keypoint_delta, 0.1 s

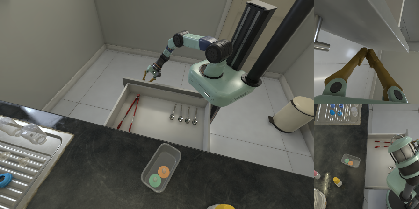R -65 685 745, -61 66 -43, -78 -59 20, 0. Camera 730, 3 77 63, 100 -4 0

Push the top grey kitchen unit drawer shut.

R500500499
